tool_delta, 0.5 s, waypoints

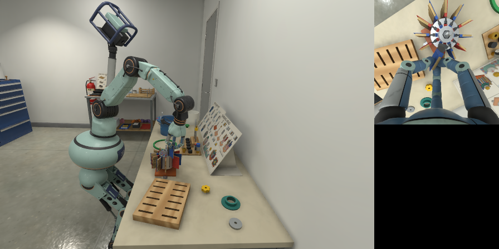R -53 422 863, -19 96 20, 81 4 58, 4, tips 0 -13 146, 6 5 145, -7 5 144. Base. Camera 612, 2 33 95, 100 -5 0

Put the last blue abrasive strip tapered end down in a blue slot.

R497499502500500500496t500514492i499491497m500493498 B500500500
